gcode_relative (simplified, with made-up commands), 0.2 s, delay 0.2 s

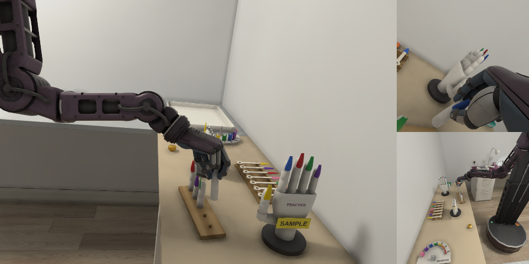R -20 -660 136, -3 -36 -93, -8 -93 36, 10, tips 13 27 104, 20 49 105, 6 50 105, -8 34 49, -18 34 44. Base. Camera -592 -642 424, 94 5 -33, 9 -99 12

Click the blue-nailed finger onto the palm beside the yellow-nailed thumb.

G91 G1 X43.1 Y4.3 Z17.3 A0.7 B0.0 C5.0 S0.0
M100 (ring) -1.0 0.8 -0.8
M100 (little) -0.5 1.6 -1.4
